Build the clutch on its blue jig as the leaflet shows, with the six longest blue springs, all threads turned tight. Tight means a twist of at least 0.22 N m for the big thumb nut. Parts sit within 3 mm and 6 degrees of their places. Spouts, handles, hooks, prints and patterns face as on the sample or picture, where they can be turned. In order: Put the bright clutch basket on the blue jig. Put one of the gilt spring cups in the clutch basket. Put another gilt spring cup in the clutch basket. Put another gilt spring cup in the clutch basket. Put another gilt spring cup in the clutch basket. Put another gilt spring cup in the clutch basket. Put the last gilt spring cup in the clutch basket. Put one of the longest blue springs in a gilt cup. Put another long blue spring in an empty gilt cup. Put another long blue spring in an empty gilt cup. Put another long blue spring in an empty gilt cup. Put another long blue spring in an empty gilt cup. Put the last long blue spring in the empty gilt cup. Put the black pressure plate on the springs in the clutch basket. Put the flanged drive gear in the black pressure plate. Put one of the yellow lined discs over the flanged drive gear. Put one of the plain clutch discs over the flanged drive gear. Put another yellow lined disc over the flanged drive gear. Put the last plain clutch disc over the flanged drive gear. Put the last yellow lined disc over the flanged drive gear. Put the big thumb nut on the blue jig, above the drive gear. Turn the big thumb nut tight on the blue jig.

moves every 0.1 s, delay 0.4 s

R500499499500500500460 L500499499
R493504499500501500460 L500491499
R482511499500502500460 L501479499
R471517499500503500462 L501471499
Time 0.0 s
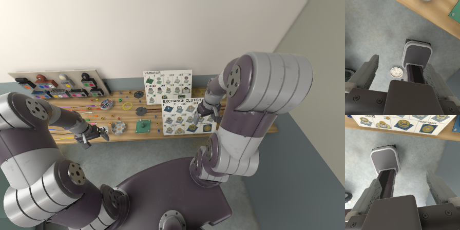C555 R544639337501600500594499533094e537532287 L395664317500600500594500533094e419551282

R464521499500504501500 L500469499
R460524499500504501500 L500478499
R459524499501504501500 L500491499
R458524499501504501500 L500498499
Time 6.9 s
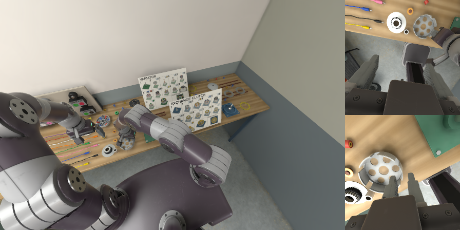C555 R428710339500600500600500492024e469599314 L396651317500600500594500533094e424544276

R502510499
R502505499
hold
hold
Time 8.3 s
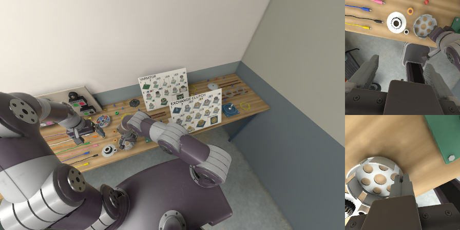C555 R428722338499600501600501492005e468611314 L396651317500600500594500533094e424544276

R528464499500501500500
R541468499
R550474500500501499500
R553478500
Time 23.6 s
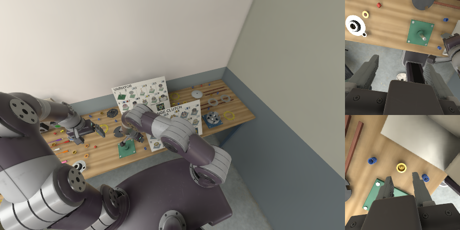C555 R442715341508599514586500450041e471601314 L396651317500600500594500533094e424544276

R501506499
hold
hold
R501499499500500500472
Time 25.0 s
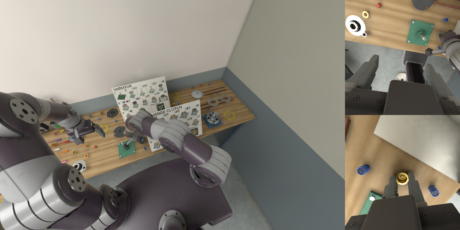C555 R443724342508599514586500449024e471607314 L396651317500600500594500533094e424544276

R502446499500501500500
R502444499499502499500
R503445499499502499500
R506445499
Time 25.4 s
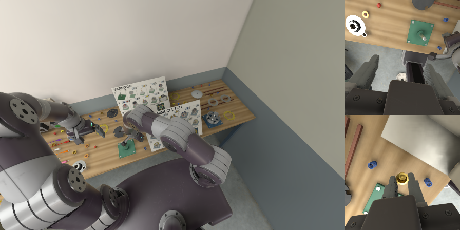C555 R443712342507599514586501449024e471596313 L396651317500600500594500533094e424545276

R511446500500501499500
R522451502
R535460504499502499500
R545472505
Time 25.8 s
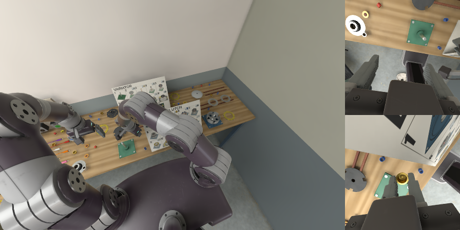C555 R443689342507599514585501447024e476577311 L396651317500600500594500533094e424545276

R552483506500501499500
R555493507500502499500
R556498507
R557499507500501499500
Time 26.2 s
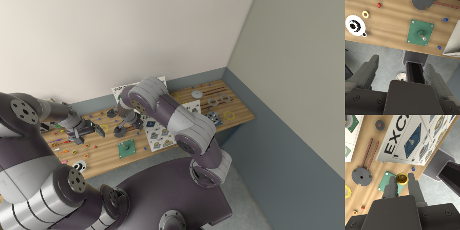C555 R454666344508599514584501446024e491557307 L396651317500600500594500533094e424545276

R556500506500501499500
R556500506501502499500
R557500507
R555499508500501499500
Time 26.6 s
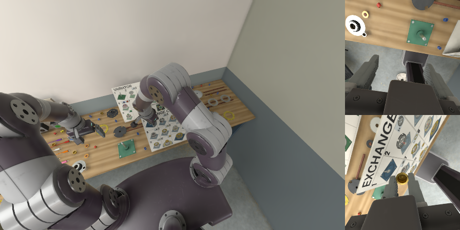C555 R477664347508599513583501444024e504550308 L396651317500600500594500533094e424545276

R556499510500501499500
R555500513500502499500
R554499516
R552499520
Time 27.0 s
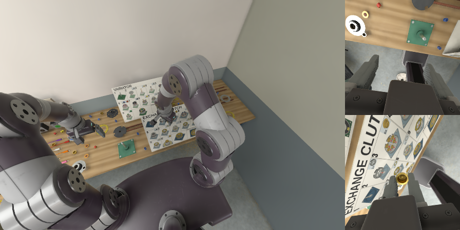C555 R501664350508599514582501443024e516547310 L396651317500600500594500533094e424545276

R551499523500501499500
R550499525500502499500
R548499527
R548499528501501499500
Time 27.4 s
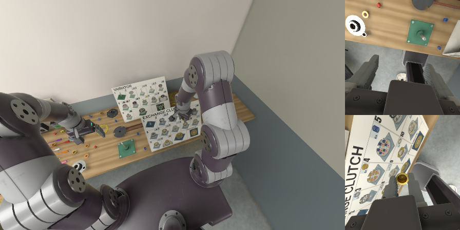C555 R521664355508599513581501441024e525546313 L396651317500600500594500533094e424545276

R547499528501501499500
R548498529501501499500
R547499529501502499500
R548499529
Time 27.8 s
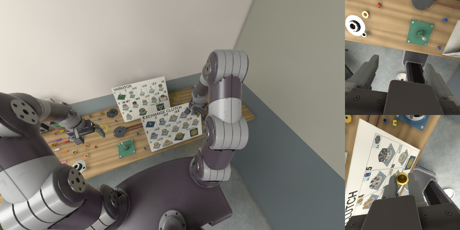C555 R543664366508599512580501440024e537548319 L396651317500600500594500533094e423545276

R547500528
R546506528500501499500
R544513527501502499500
R538526524
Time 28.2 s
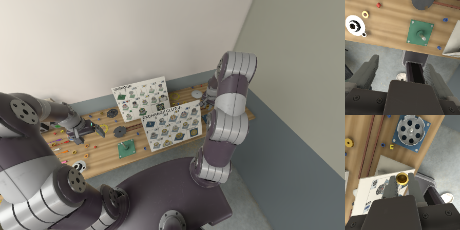C555 R563664379508599513579501438024e547554326 L396651317500600500594500533094e423545276

R531538518501501499500
R520546511501501499500
R510551505501501499500
R503553502501501499500
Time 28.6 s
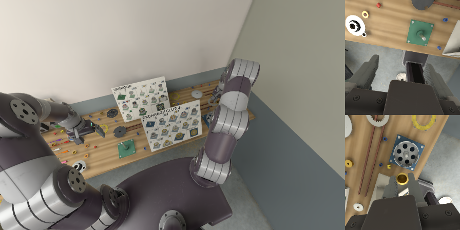C555 R585668393509599512577501437024e561569336 L395651317500600500594500533094e423545276

R500553500501501500500
R500548499501501500500
R500540499
R500522499
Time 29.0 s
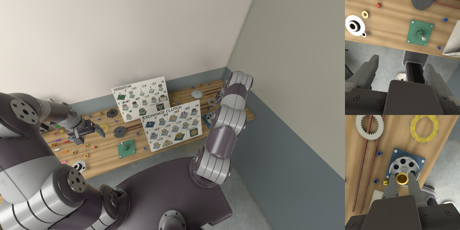C555 R592686397509599512577500436024e565583341 L395651317500600500594500533094e423545275

R499506498
hold
hold
hold
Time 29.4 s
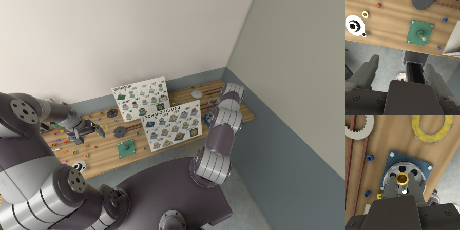C555 R592707397509599512576501435024e567600345 L395651317500600500594500533094e423545275

hold
hold
R499499499
hold
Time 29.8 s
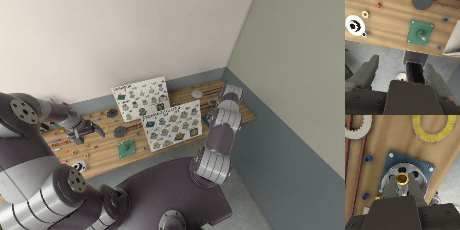C555 R592709397510599513576501435024e567601345 L395651317500600500594500533094e423545276

R499498498
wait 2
R499506499500500499500
R498513499
R498514499500501499500
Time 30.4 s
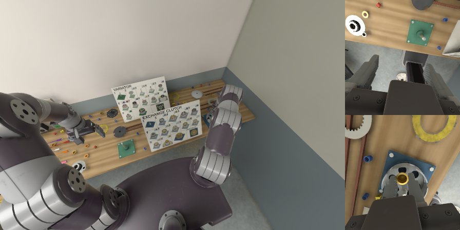C555 R592709397510599513576501435024e567601345 L395651317500600500594500533094e423545275

R499511500
R499510499
R500509499
R500504499
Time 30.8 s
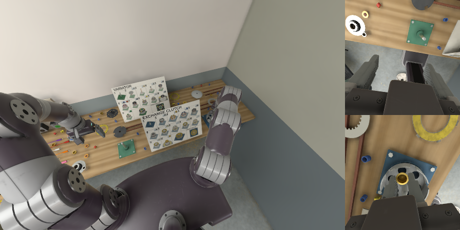C555 R592712397510599512576500435024e566604345 L395651317500600500594500533094e423545276

hold
hold
hold
hold
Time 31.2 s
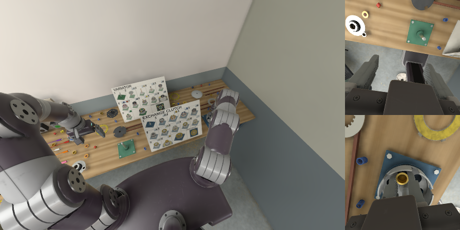C555 R592718397511599512575500434024e566609346 L395651317500600500594500533094e423545275

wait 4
R500500500500499500500
R500502500
R501503500
R500503499
R500503499
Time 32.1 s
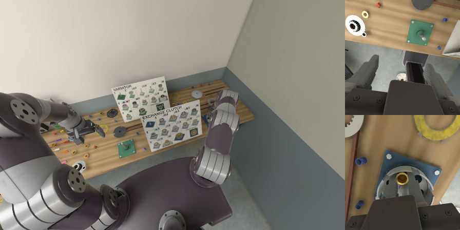C555 R592718397511599512575500434024e566609346 L395651317500600500594500533094e423545275

hold
hold
R499499498
hold
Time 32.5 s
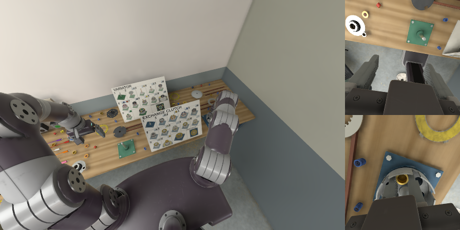C555 R592720397511599512576500435024e566612346 L395651317500600500594500533094e423545275

hold
R499498499500500500510 L499491499
R499497499500500500505 L499483499
R500490498 L500480498
R500480498 L500481498
R499469499 L499488498
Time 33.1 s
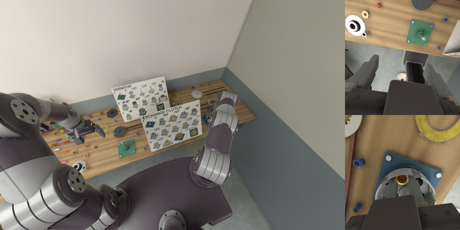C555 R592720397511599512576500435024e566612346 L395651317500600500594500533094e423545275

R498461498
R496453495498499501500 L499500499
R492449491497498502511
R484454482497497502500
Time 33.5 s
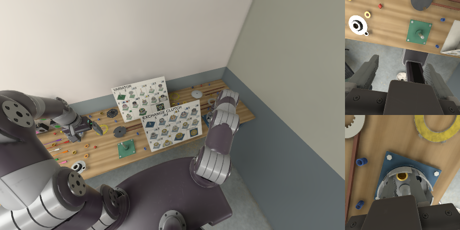C555 R592716397511599512576500435029e566608346 L396643317500600500594500533094e426542272

R475462472497497502500
R468474464496497502500
R464486460496497503500e485466489 Le500501501
R462494459496497503500
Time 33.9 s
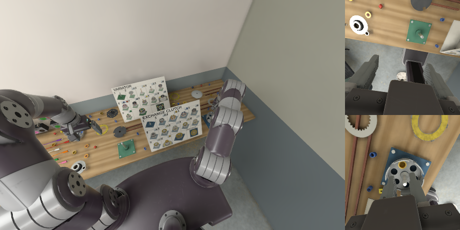C555 R590695395509599511577500436040e564585342 L395642317500600500594500533094e426541272

R461498458496497503500
R462500458496497503500
R461500457496497503500
R461500458497497503500
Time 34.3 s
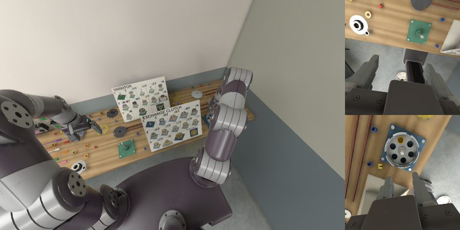C555 R578686382506600507580499439040e559572338 L396642317500600500594500533094e426542272

R460500459497497502500
R459500461498497501500
R457500463499497501500
R455500466499497501500
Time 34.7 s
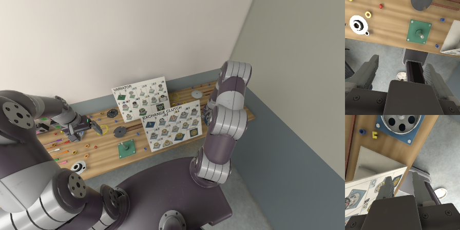C555 R561685364502600503582499443040e551564333 L396643317500600500594500533094e426542272

R453500470499497501500
R452500473499497501500
R451500475500497500500
R449500478500497500500
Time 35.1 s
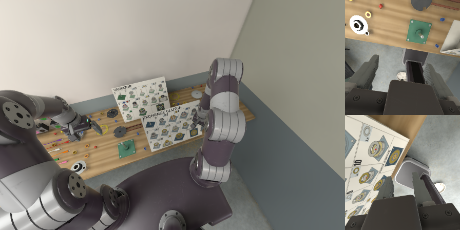C555 R543685348501600501585500447040e540560329 L396643317500600500594500533094e426542272

R449502480500497500500
R451508482500497500500
R453514485500497500500e458515488 Le500501500
R465522489499497501500e467523496
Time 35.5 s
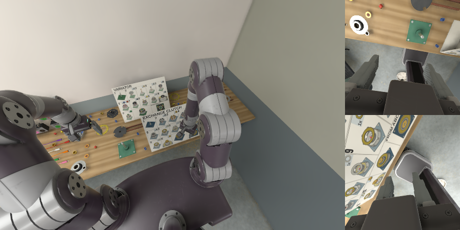C555 R519686335500600500587500451040e518558327 L396643317500600500594500533094e426542272

R479526495499497501500e478527502 L501499499
R491518499
hold
hold
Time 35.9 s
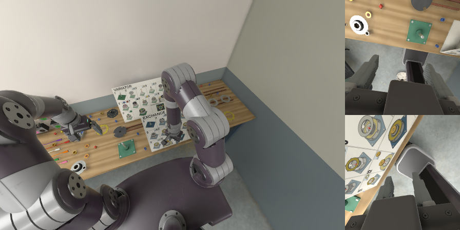C555 R501690328502600500589499455040e503562324 L396643317500600500594500533094e426542272

hold
hold
hold
hold
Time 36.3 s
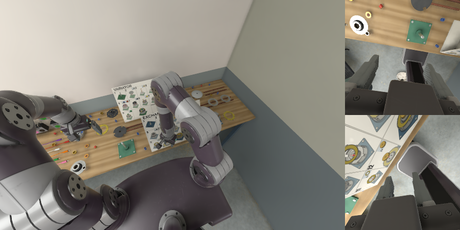C555 R495697326501600499590499457040e497569324 L396642317500600500594500533094e427542271

R501501500
hold
hold
R501499499
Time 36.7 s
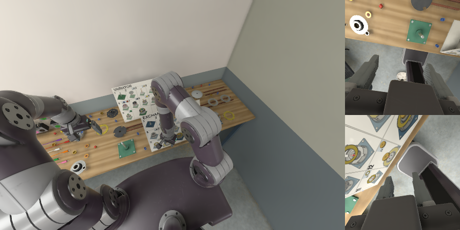C555 R495697327501600499590499457040e497569324 L396642317500600500594500533094e427542272

hold
B500502500
B502509500
B504518500
B505528500
B506536500
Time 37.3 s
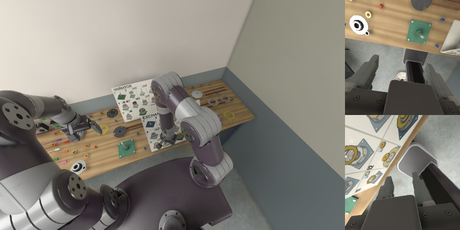C555 R495698327501600499590499457040e497570324 L396642317500600500594500533094e426542272

R497499498501500500500 B508545500
B510552500
B511556500
B512561500
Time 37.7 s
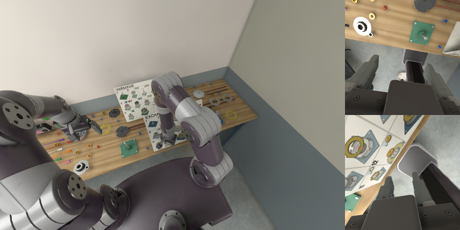C555 R494698326500600499590500457040e493570324 L395642317500600500594500533094e422542271

B512564500
B512565501
B512564501
B512563500
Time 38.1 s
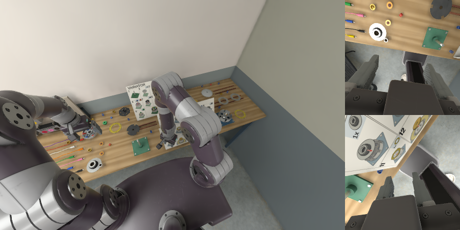C555 R495698327500600500590500457040e493570324 L395642317500600500594500533094e422542271

B511561500
B510557500
B510551500
B509545500
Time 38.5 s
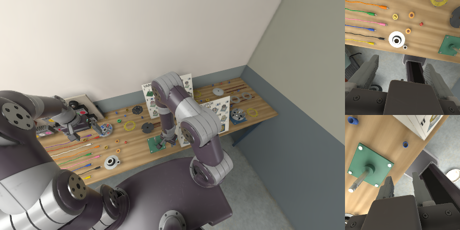C555 R496698327500600500590500457040e498570325 L396642317500600500594500533094e427542272

B507537500
B505528500
B503519500
B502510500
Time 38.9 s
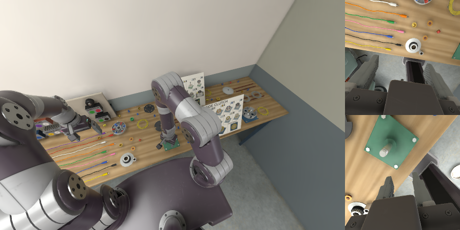C555 R496698327500600500590500457040e498570325 L396642317500600500594499533094e428542272

hold
hold
hold
hold
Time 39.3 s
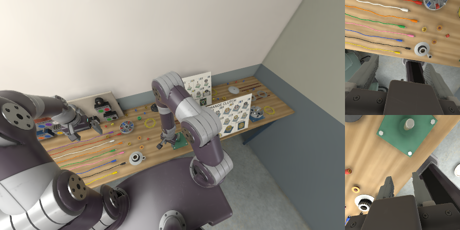C555 R497698327500600500590500457040e499570325 L397642317500600500594500533094e429542272

hold
hold
hold
hold
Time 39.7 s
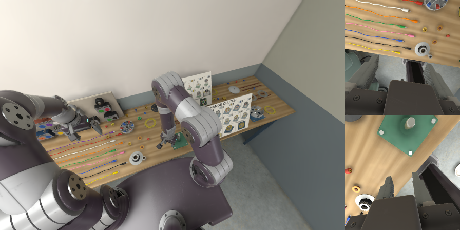C555 R495698326500600500590500457040e497570324 L396642317500600500594500533094e426542271

R499500500
R485502502500498500500
R469504504500497500500
R457506506500496500500
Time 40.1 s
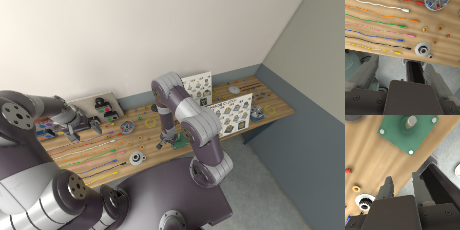C555 R496698327500600500590500457040e497570325 L396642317500600500594500533094e427542272

R451508507500495500500
R448508508500495501500
R448508508500495501500
R447507508500494501500
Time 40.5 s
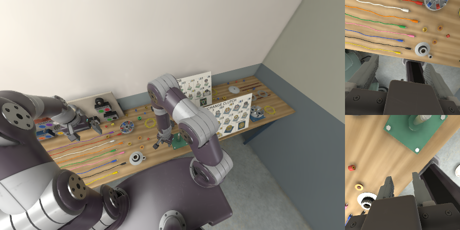C555 R488699328500600500591500459040e492571323 L396642317500600500594500533094e426542272

R448507508500494501500
R447508508500495501500
R447508508500495501500
R448508508500495502500
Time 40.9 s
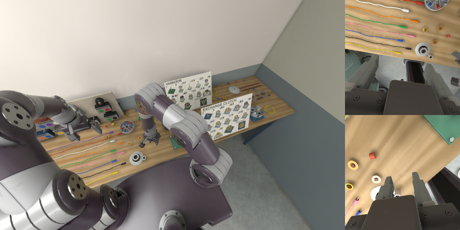C555 R464704332501600500594499467040e479580318 L396642317500600500594500533094e427542272

R450508508500495502500
R455507508501495501500
R464505506501496501500
R480502503
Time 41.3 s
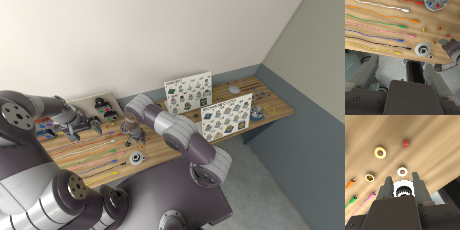C555 R440708336501600499597499475040e471592315 L396642317500600500594500533094e427542272

R495500502
hold
R501499500500499501500
hold
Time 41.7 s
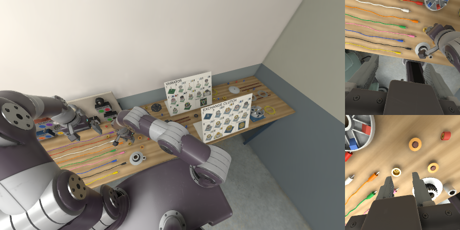C555 R424711338501600500598499481040e467604313 L396642317500600500594500533094e427542271

hold
R500512499
R499524499501501500500
R499525499
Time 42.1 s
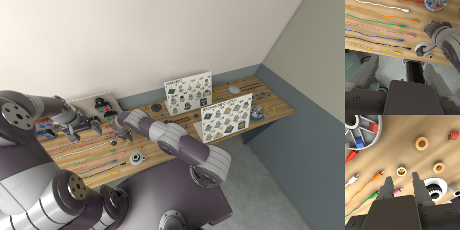C555 R422711339500600500598500482040e466605314 L396642317500600500594500533094e427542271

R499520499
R500514500
R501511499
R501506499
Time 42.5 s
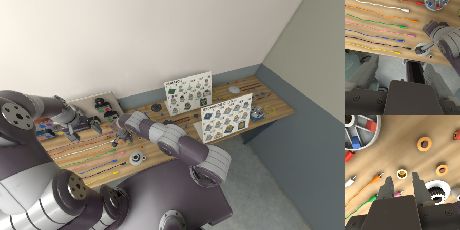C555 R421716339500600500598500481040e466611313 L396642317500600500594500533094e427542272

hold
hold
R501499500500500501472
hold
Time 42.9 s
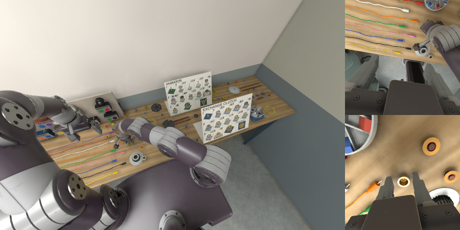C555 R421724339500600500598500481040e467620313 L396642317500600500594500533094e427542271

hold
hold
hold
hold
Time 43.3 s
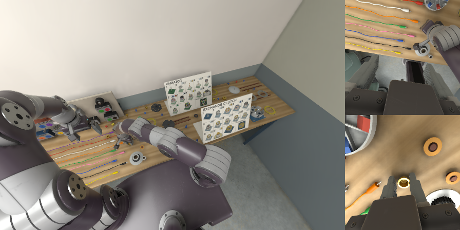C555 R421725339499600500598501481025e467620313 L396642317500600500594500533094e427542272

hold
hold
R502498499
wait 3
R501491499 L497511505500504500460
R502483499 L493524512500509500460
R505477500500500499500 L490533517500513500463
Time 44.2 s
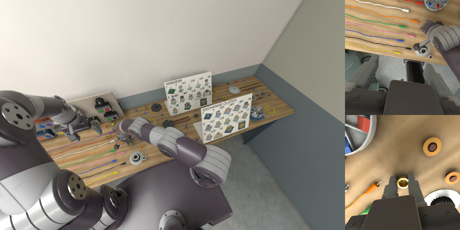C555 R421724339499600500598501481024e467620313 L396642317500600500594500533094e427542272

R510473502 L488538520500515500500
R523473505 L487540521501515501500
R536477508 L488540520501515501500
R545484510 L488540520501516501500
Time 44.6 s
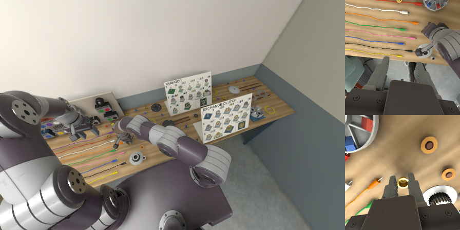C555 R421720339499600501598501481024e466615313 L393649321501600500597500525052e424545276

R548490512 L487541521501516501500
R548494512 L487541521501516501500
R548496512 L486541521501516501500
R548497512 L486541521501516501500
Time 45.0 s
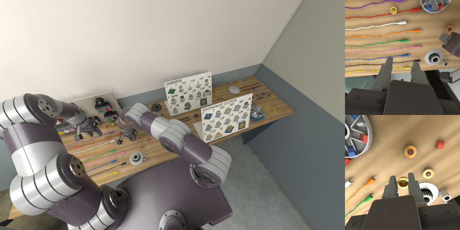C555 R432709341499600501598501481024e470599316 L388668330501600499600499502040e416558288

R547497512 L487542520501516500500
R542498510 L487541521501515500500
R534498507 L487539521501515501500
R520498504 L489535518501514501500
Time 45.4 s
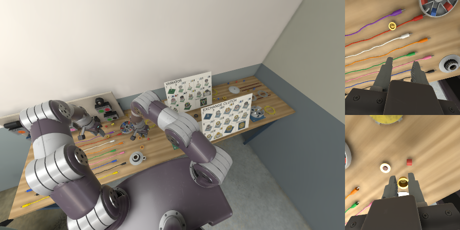C555 R455707347499600500598501481024e481587324 L380688340500600499597499475040e408580301

L491528513502511501500
R502500500500500499500 L495515507502506501500
R501500499 L499504502
hold
